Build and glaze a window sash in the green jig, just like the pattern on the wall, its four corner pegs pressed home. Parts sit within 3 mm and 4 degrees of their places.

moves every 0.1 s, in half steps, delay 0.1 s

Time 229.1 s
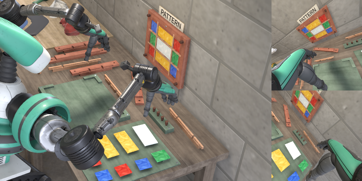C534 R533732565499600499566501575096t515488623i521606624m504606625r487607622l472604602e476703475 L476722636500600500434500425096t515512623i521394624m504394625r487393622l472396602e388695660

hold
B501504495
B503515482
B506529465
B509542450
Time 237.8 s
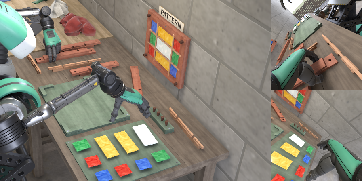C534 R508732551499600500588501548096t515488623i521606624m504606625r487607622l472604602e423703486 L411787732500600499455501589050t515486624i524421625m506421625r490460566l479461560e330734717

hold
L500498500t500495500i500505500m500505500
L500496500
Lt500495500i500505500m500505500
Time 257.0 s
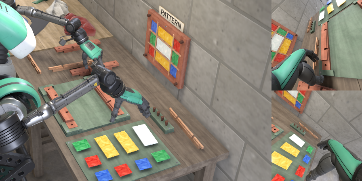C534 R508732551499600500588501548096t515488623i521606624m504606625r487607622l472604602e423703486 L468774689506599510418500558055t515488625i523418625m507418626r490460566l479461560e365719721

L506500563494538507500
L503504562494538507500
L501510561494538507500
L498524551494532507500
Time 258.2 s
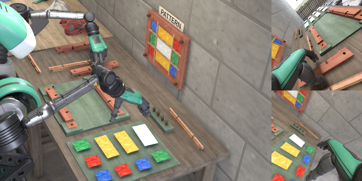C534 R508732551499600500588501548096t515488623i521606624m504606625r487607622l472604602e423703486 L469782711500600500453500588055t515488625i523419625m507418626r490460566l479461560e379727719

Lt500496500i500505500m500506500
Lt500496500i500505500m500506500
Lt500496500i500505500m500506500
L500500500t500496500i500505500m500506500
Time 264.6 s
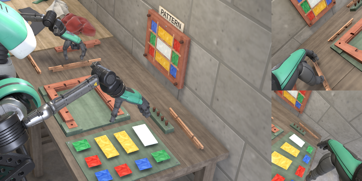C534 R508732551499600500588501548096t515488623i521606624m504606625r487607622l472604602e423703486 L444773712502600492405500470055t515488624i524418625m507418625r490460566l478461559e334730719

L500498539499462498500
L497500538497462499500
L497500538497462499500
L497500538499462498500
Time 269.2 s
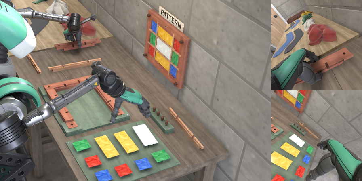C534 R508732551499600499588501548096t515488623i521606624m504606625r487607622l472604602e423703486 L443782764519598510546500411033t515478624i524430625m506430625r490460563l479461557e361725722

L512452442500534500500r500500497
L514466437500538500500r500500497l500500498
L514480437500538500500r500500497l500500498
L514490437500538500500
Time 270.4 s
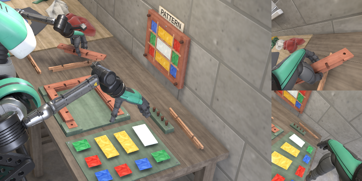C534 R508732551499600500588501548096t515488623i521606624m504606625r487607622l472604602e423703486 L451773723520598493466500406033t515478624i524431626m507430625r490458556l478459551e349724721

L516500436500540500500
L516500436499540498500
L516498436499538498500
L516498436500538500500
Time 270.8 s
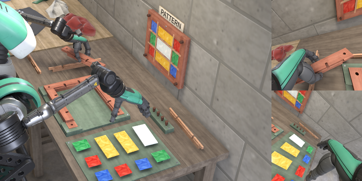C534 R508732551499600500588501548096t515488623i521606624m504606625r487607622l472604602e423703486 L455773709517598487441500420033t515478624i524431626m507430625r490458556l478459551e349725721

L515498434500538500500e512490501
L517498434498538501500
L517498435498538501500
L516500436499540498500
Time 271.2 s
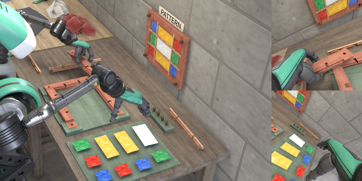C534 R508732551499600500588501548096t515488623i521606624m504606625r487607622l472604602e423703486 L458773695512598483421499439033t515478624i524431626m507430625r490458556l478459551e352723721

L516498436499540498500
L516498436500538500500
L517498435500538500500
L517498434498538501500e532486499
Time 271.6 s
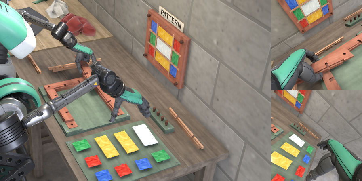C534 R508732551499600500588501548096t515488623i521606624m504606625r487607622l472604602e423703486 L461773681507598480407499464033t515478624i524431626m507430625r490458556l478459551e357722722

L515498434497538499500e535486495
L516498436499538498500
L516500436500538500500
L517498435500538500500
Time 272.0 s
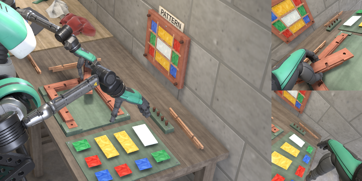C534 R508732551499600500588501548096t515488623i521606624m504606625r487607622l472604602e423703486 L464773667501598479400499492033t515478624i524431626m507430625r490458556l478459551e365720721

L517498434500538500500
L517498434499538498500
L515500434497538499500e549496487
L515498434498538501500
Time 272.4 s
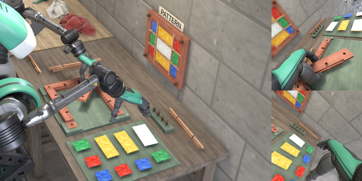C534 R508732551499600500588501548096t515488623i521606624m504606625r487607622l472604602e423703486 L467773653495598479402500520033t515478624i524431626m507430625r490458556l478459551e375720719

L517498435500538500500
L517498434499538498500
L515500434499538498500t503478495r500499499l500499500
L515498434500538500500
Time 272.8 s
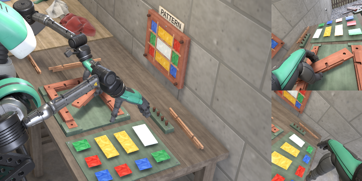C534 R508732551499600500588501548096t515488623i521606624m504606625r487607622l472604602e423703486 L470773639489598481412499547033t515478624i524431626m507430625r490458556l478459551e387720715

L517498434498538501500e562510466
L517498434498538501500
L517500434499538498500
L515500434499538498500
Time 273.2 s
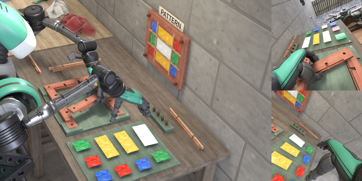C534 R508732551499600499588501548096t515488623i521606624m504606625r487607622l472604602e423703486 L474773625484597485428499570033t515478625i524431626m507430625r490457556l478458551e400723708

L515502434500538500500t503478494i498513496
L515508439500536500500e555518447
L511526456500524500500e538520462
L506542478499512498500e518522481
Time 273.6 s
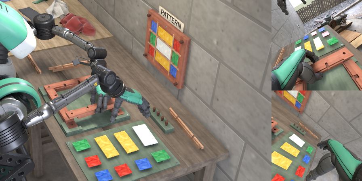C534 R508733551499600500588501548096t515488623i521606624m504606625r487607622l472604602e423703486 L477774612481598489450499586033t515478625i524431625m507430625r490457556l478458551e413727697

L501530493499504498500
L497510499
hold
hold
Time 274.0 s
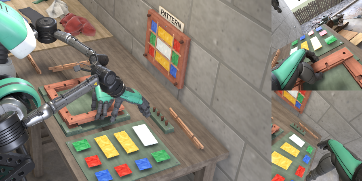C534 R508732551499600500588501548096t515488623i521606624m504606625r487607622l472604602e423703486 L477780610481598490452500588033t515478625i524431625m507431625r490457556l478458551e415730695

L501500502499500503500
L503504501
L502510499
L500516500500498500500
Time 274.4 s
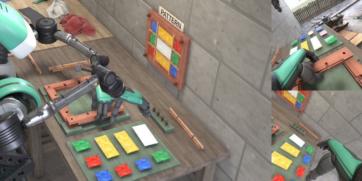C534 R508732551499600500588501548096t515488623i521606624m504606625r487607622l472604602e423703486 L477780610479597489452500588033t515478625i524431625m507431625r490457556l478458551e415731694

L498518501
L498518501
L500510500
hold
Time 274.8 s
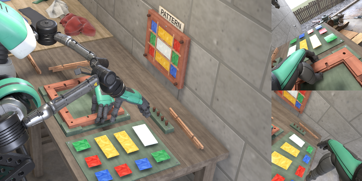C534 R508732551499600500588501548096t515488623i521606624m504606625r487607622l472604602e423703486 L477784610479597489452500588033t515478625i524431625m507431625r490457556l478458551e415733694

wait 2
R505500498
R514500496502500499500e514516496
R526502495505502498500e525530493
R537506495505502498500e536540493
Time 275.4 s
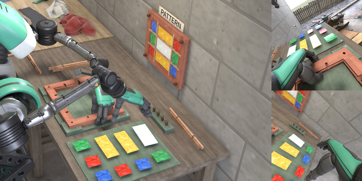C534 R509732550500600500588500548096t515488623i521606624m504606625r487607622l472604602e425704486 L477784610480597489452500588033t515478625i524431625m507431625r490457556l478458551e415733694

R548510494505502496500e546548495
R555516495507502495500e552556499
R562522501507504497500e559562505
R568528510508504499500e570568515
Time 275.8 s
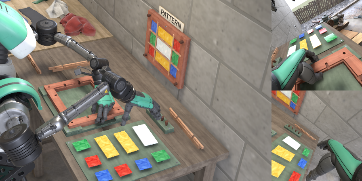C534 R519735549502600505589496546096t515488623i521606624m504606625r487607622l472604602e434714485 L477784610480597489452500588033t515478625i524431625m507431625r490457556l478458551e415733694

R572534519506504499500e574570524
R573538531
R571544543502502499500e580566548 Lt502477494m500508498
R568546555501502502500e576562558
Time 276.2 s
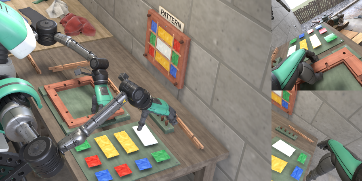C534 R534741553503600509590494544096t515488623i521606624m504606625r487607622l472604602e450729490 L477784610480597489452500588033t515478625i524431625m507431625r490457556l478458551e415733694

R560542567498502501500e570552565
R552542578496502502500
R544536581494500501500
R536532582494500501500
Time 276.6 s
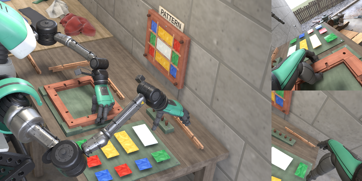C534 R547751566500600509590496543096t515488623i521606624m504606625r487607622l472604602e465741504 L477784610480597489452500588033t515478625i524431625m507430625r490457556l478458551e415733694

R527526582493498499500
R518520575491498500500e535518570
R511514565493498499500e527514560
R507508551495500498500e518510547
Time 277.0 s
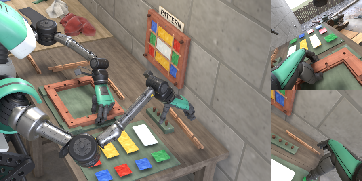C534 R553757583499600503590499544096t515488623i521606624m504606625r487607622l472604602e475745520 L477784610480597489452500588033t515478625i524431625m507430625r490457556l478458551e415733694

R505504537495500498500
R501502522
R500500509
hold
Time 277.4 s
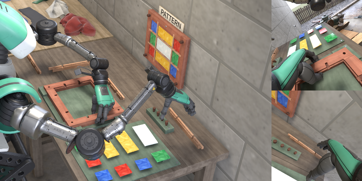C534 R555758591500600500590500544096t515488623i521606624m504606625r487607622l472604602e478747527 L477784611480597489452500588033t515478625i524431625m507430625r490457556l478458551e415733694

hold
hold
Ri501500500r500492501l500499501
Ri502500500m501500500r500462496l502480507
Ri502500500m502500500r502437471l505448498
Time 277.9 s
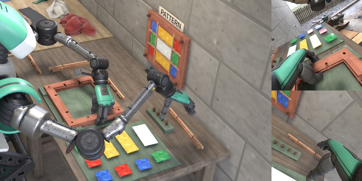C534 R555758592500600500590500544096t515488623i522605624m504606625r487601622l472603603e478747527 L477784611480597489452500588033t515478625i524431625m507430625r490457556l478458551e415733694

Rm502500500r502446450l507437471
Rr502473451l505458452
Rr501495473l502487461
Rl500501482
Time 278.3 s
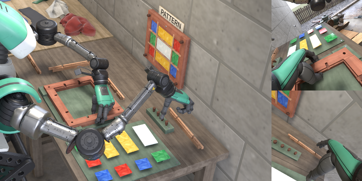C534 R555758592500600500590500544096t515488623i523606624m506606625r490540571l479537570e478747527 L477784611480597489452500588033t515478625i524431625m507430625r490457556l478458551e415733694

Rr500501497l500501496
R508500508t500505501i501491501m500494500l501500498 Lt501488498i499506499m499505499
R523504523t500511501i501486501m500489500 L500502500t500499500i500501500m500501500
R541516539500502500500t500511501i500486500m500488500 L500504500t500501500i500499500m500499500
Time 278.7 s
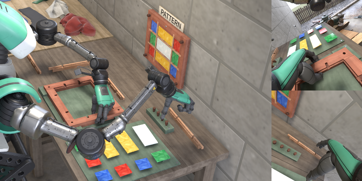C534 R556758592500600500590500544096t515491624i524600625m506603625r490540566l479539560e478747528 L477784610480597489452500588034t515479625i524431625m507430625r490457556l478458551e415733694

R552534549500504500500t500512500i500489500m500488500 Lt500501500i500498500m500498500
R555554550t500512500i500488500m500488500 L498490501t500501500i500498500m500497500
R547572543t500513500i500487500m500488500 L498464501t500502500i500497500m500496501
R533576529499502498500t500513500i500488500m500488500 L497432508t500506500i500494500m500492500r500501504l501502502e493466505
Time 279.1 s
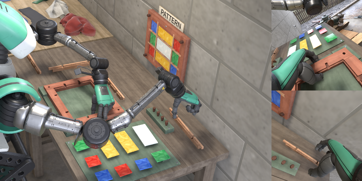C534 R566767602499600500590501543064t515506624i524583625m506587625r490540566l479539560e482746541 L477783611479597489452500588038t515481625i524428625m507428625r490457556l478458551e415733694

R515570515t500511500i500490500m500488500 L489410520502498499500t500504500i500494500m500494500l501502503e486454513
R507548506t500510500i500495500m500489500 L477408541501496497500r500502507l501502506e468456532
R501524502t500502500i500497500m500495500 L465422564503494497500e447466549
Rt500503500m500497500 L456442583503494497500r499500503l500501503e432476559
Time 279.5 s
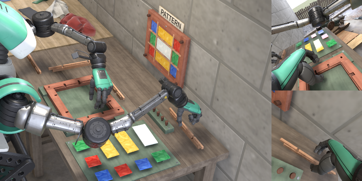C534 R570780605499600499591501542038t515520624i524572625m506573625r490540566l479539560e482750547 L474765617481598490450500587048t515485625i524422625m507421625r490459561l479461556e411725698

Rt500499500 L452460593504492494500r500500502l500500502e420486562
Rt500508499i499496500m500495499r500500499l500500499 L449476597504492494500r500500502l500500502e413498560
Rt500502500i500499500m500499500r501500500l500500499 L448488600505492496500e410502553
Rt500506499i500497499m500497499 L449498601505492496500r500500502e408506545
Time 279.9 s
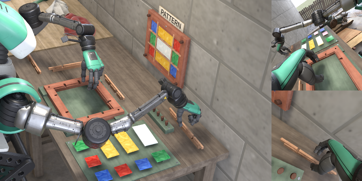C534 R570780605500600499591500542032t515523624i523569625m506569625r490540566l479539559e481750546 L465758637487599491445500583049t515485625i524422625m507421625r490459565l479461559e395721711

Rt500499500i500502500m500502500l500500501 L449500601505492496500r500501501e404512540
Ri500502500l500500501 L446502600505492496500e403514532
Rr499500500 L448502600507490495500e401512524
L449500601507490495500
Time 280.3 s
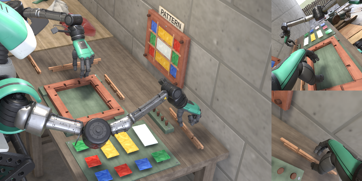C534 R570780605500600500591500542032t515524624i523571625m506570625r491540566l479539560e481751546 L454758658492599493439500580049t515485625i524422625m507421625r490460566l479461559e375724720

L446502600505492496500
L448500600505492496500
L449500601507492495500
L450506599507492495500
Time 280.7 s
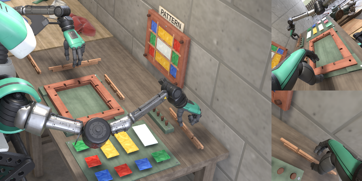C534 R570780605500600500591500542033t515523624i523571625m506571625r490540566l479539560e481750546 L444758679497600496434500575049t515485625i524422625m507421625r490460566l479461559e355727722

L451518592505492496500
L464520568504494498500
L482510534
hold
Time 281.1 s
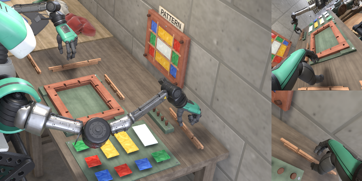C534 R570780605500600500591500542033t515523624i523571625m506571625r490540566l479539560e481750546 L435761696500600499430500572049t515485625i524422625m507421625r490460566l479461559e340730720

hold
hold
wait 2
R500498500
hold
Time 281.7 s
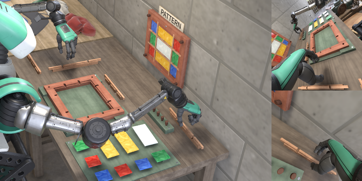C534 R570780605500600500591500542033t515523624i523571625m506571625r490540566l479539560e481750546 L435761697499600499431500572049t515485625i524422625m507421625r490460566l479461559e339730720

R498498501
hold
hold
R500526500t500502500i500498500m500498500
R498548501t500504500i500496500m500496500
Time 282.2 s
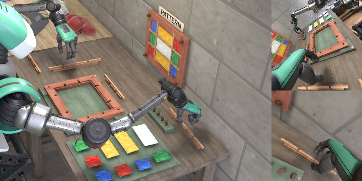C534 R570780605500600500591500542033t515523624i523571625m506571625r490540566l479539560e481750546 L435761697499600499431500572049t515485625i524422625m507421625r490460566l479461559e339730720

R498540501i500496500
R500512500502502499500t500504500i500496500m500496500 L500500500
Ri500496500m500496500
R500498500500500500500t500503500i500496500m500496500
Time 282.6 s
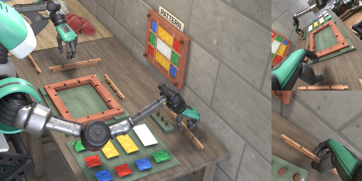C534 R570787606500600500591500542024t515528624i523566625m506566625r490540566l479539560e481753546 L435761697499600499431500572049t515485625i524422625m507421625r490460566l479461559e339730720

Rt500503500i500496500m500496500
Rt500503500i500496500m500496500
Rt500503500i500496500m500496500
Rt500503500i500495500m500496500
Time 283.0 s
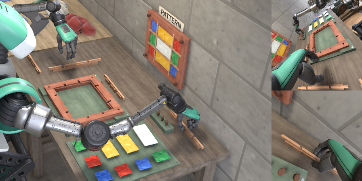C534 R570787606500600500591500542015t515531624i524561625m506561625r490540566l479539560e481753546 L435761697499600499431500572049t515485625i524422625m507421625r490460566l479461559e339730720

Rt500499500i500495500m500498500
R497496499t500503499i500499499
R496484500t501511497i499497498m500496498r500500498l500500498
R493466503t502518494i499495497m500493496r500500497l501500497
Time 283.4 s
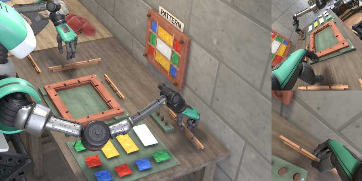C534 R569786606500600500591500542014t515530624i524559625m506559625r490540566l479539560e481753546 L435761697499600499431500572049t515485625i524422625m507421625r490460566l479461559e339730720

R474448511t502518494i499493497m500492496
R449442518i499491497r500500497l501501497
R426452526500498500500t501516495r500500497e496500467
R412470532l501500498
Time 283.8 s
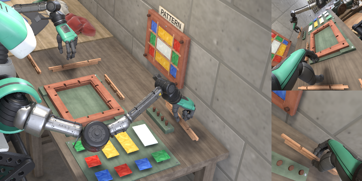C534 R562776609501600500591499542011t516533624i524559625m507559625r490540562l479540556e481752543 L435761697499600499431500572049t515485625i524422625m507421625r490460566l479461559e339730720

R404486536r500500497l500500498
R402494537501498502500
R401500537r500501497l500500498
R401500537499498503500
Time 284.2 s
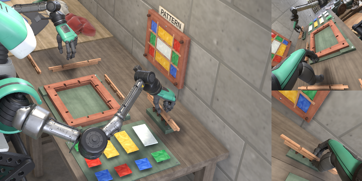C534 R542773616501600501590499543011t516533624i524559625m507559625r490540559l479540554e479754537 L435761697499600499431500572049t515485625i524422625m507421625r490460566l479461559e339730720

R401500539499498503500r500501498l500501498
R401500539
R401502537501496502500e500508509
R401500537r500501499l500501499e500506515
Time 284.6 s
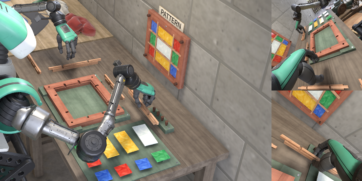C534 R522773624501600500590499544011t516533624i524559625m507559625r490541557l478541552e478758537 L435761697499600499431500572049t515485625i524422625m507421625r490460566l479461559e340730720

R401500537e501508526
R400500540499498503500
R401500537r499502499
R401500537
